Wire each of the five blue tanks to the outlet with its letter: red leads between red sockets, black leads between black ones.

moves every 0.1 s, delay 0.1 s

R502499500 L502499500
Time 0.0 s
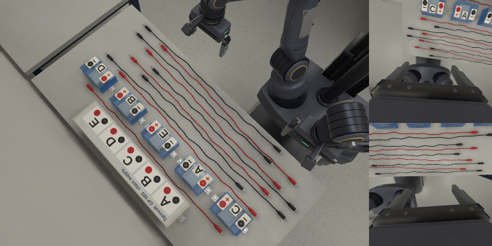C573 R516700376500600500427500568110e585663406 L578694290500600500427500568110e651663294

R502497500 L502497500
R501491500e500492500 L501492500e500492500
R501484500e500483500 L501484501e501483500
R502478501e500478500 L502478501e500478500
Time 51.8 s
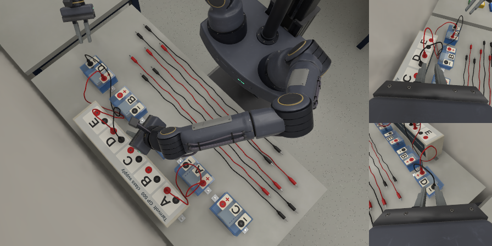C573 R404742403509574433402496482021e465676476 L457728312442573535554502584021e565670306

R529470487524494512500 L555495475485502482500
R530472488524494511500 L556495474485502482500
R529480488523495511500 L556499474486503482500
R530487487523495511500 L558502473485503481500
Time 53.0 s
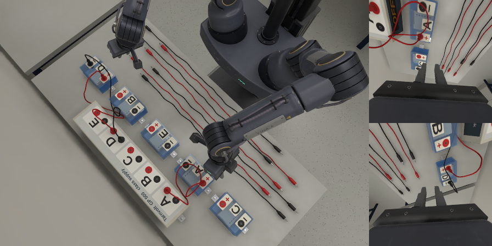C573 R443735385469592524416485447021e481648442 L533735277521594473566506575021e585646321

R529515486521496510500 L557516473484503480500
R529518486521496511500 L555518473484503480500
R528520487521495511500 L553520474484502481500e488510490
R527522487522495510500 L552522476484502481500e484515486
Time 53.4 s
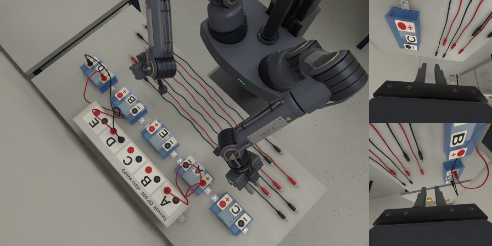C573 R456742379452573548422491437021e478654419 L557742264545575452570504571021e584646321

R524524489519496509500 L546524479486502483500
R518527492515496507500e517527449 L537527482489502486500
R510531497509497504500e514524462 L525531488493501491500
R503533501504499502500 L514534493497501496500
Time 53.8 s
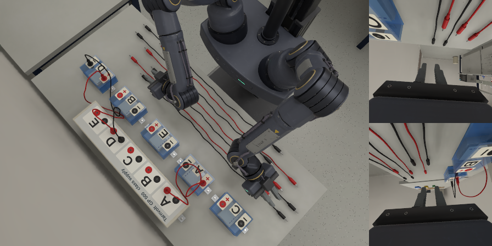C573 R465754374441552562428499431021e482667393 L576753255559553438572500569021e576654315

R498534504 L506533496
R497532505 L504531498499500500500
R498524504 L503524499
R499515503 L502515500
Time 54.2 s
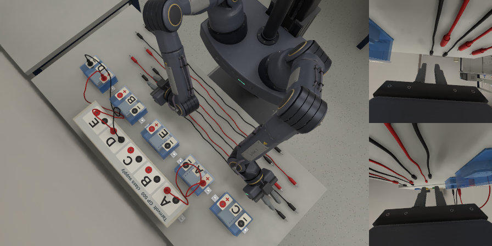C573 R464768375440550563428500431021e482677385 L579768253560550437573500569021e569665308

R500507502 L501506501
L500501501
R500500501500500500500
hold
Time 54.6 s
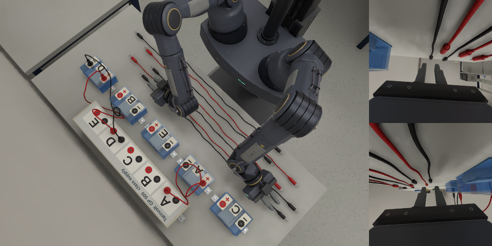C573 R464771375440550563428500431021e482679383 L579771253559550437573500569021e567668306

hold
hold
hold
L500498501
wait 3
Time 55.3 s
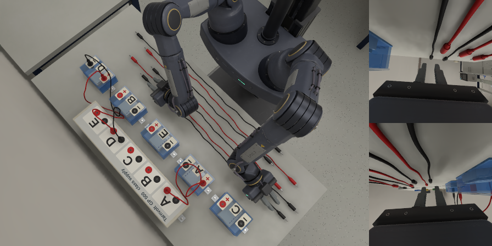C573 R464771375440550563428500431021e482680383 L579770253559550437573500569021e567668306

R496501505500500500496 L503501498
R492503509 L508503494
R488504513 L513505489500499500500
R486505515 L515507486
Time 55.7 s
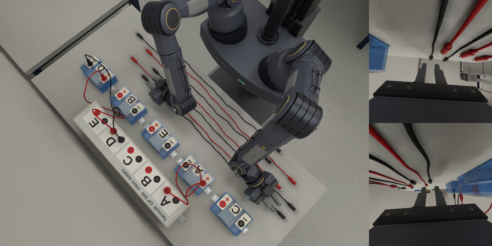C573 R461772378440550563428500431021e481680384 L581772251560550437573500569021e568669306

R486507515e488504509 L514508486500499500500
R489508513 L512508489
R493509509 L507508493
R496509505 L504508498
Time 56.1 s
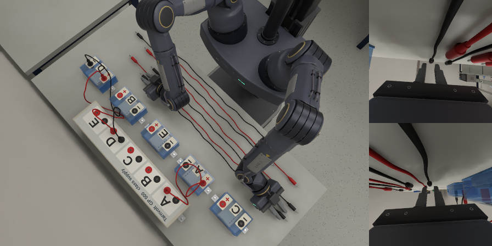C573 R456775383440550563428500431017e477681388 L587775245560550438572500570021e569672302

R497507502 L502507499
R498505502 L501505500
R500503501 L501502500
hold
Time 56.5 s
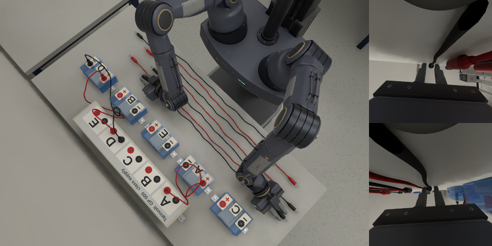C573 R455778384440550563428500431017e476683387 L587778244560550438572500570021e569675301

hold
R501500501500500499483 L501500501500500500479
hold
hold
hold
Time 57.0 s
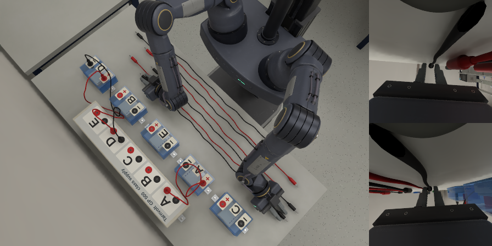C573 R455778384440550563428500431012e476683387 L587778244560550438572500570021e569675301

hold
hold
hold
hold
R501495500 L499495501
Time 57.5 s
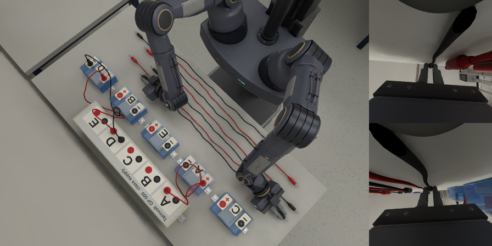C573 R455778384440550563428500431011e476683387 L588778244561550438572500570011e569675301

R502488499499501500500 L499488501
R502477497498501500500 L498476502501500502500
R502467495497501499500 L495467502503499504500
R502459490493502496500 L492459499506497508500
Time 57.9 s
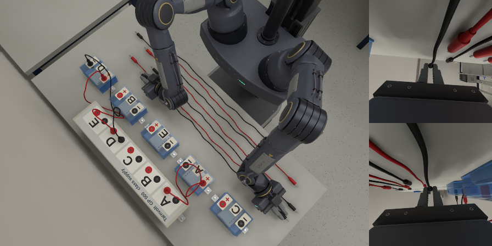C573 R455771383441551562427499432011e477679389 L587771244559552439572501570011e571670303

R501454483489503493500 L489453496509496513500
R500450478485504491500e501465537 L485449493512495518500
R500450477483504490500 L484449492513495521500
R499448475482504489500 L482447491514495522500
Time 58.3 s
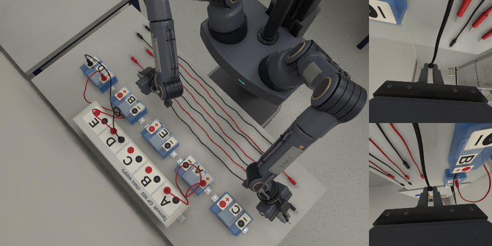C573 R456751374451569554423495436011e478663402 L581751242549573452566505575011e586654311

R499449474482505489500 L482448491515495521500
R497454469482505489500 L479454490515495521500
R495461463481505489500 L476460490514495521500
R491473455481505489500 L473472489512496519500
